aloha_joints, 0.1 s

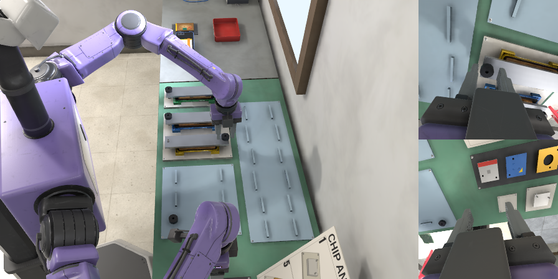R joints 155 96 36 133 -40 -128 102, 353 -347 981, 0 0 -100, -28 -96 0, 63. L joints 104 26 64 83 -50 -85 -25, 557 110 891, 0 0 -100, -98 21 0, 37. Torso joints 725. Base. Camera 213 -705 1879, 22 62 -76, 94 -34 0
[1.818, 0.446, 1.112, 1.456, -0.867, -1.492, -0.438, 0.40, 2.710, 1.681, 0.631, 2.326, -0.705, -2.237, 1.789, 0.67, 0.725, 0.000, 0.000, 0.000]

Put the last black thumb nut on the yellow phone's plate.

[1.898, 0.419, 1.098, 1.600, -0.844, -1.472, -0.190, 0.40, 2.710, 1.684, 0.634, 2.325, -0.701, -2.242, 1.790, 0.67, 0.724, 0.000, 0.000, 0.000]
